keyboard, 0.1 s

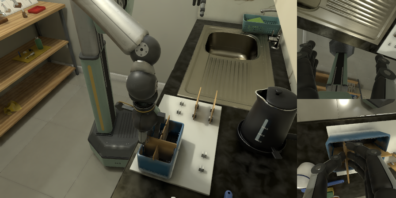R -5 545 442, 5 99 12, 33 -13 94, 0, tips 0 -9 144, 23 7 146, 0 7 146, -23 7 146. L 250 351 1079, 0 100 0, -7 0 -100, 126, tips 0 76 145, 23 -74 147, 0 -74 147, -23 -74 147. Base. Camera 693, 0 66 75, 100 1 0

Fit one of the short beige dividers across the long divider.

R> f7
